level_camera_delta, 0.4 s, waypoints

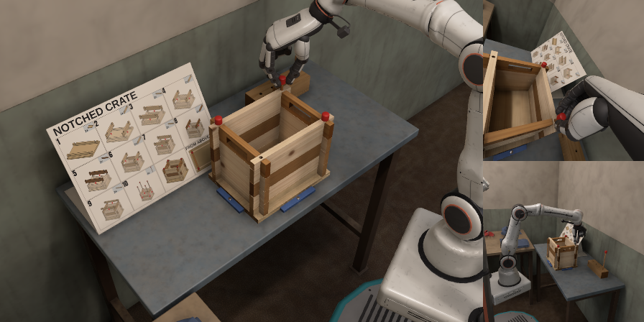R 111 879 1158, -2 100 0, -100 -2 0, 9, tips 21 51 176, 34 82 178, 8 80 177, -14 61 80, -31 60 73. Base. Camera 1925, 0 72 69, 100 0 0

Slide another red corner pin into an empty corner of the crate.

R500500500500500500509t500495500i500506500m500505500r500500501l500500500 B500500500
